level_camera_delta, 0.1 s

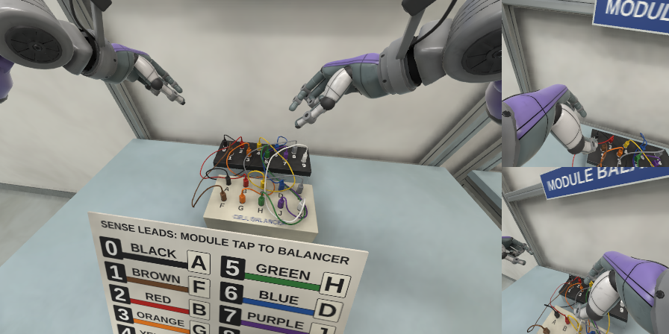R 90 163 303, -65 76 0, -1 0 100, 28, tips 15 17 124, 15 76 125, 6 43 74, -10 40 66. L -167 165 397, 60 76 22, 35 0 -94, 29, tips 15 -16 124, 15 -76 125, 7 -44 74, -10 -40 66. Base. Head 0 46. Camera 510, 0 72 70, 100 0 0

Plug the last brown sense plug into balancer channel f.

R546493506500518500500t500500500i500500500m500500500r500500500 L479493479499495500501t500500500i500500500m500500500r500500499
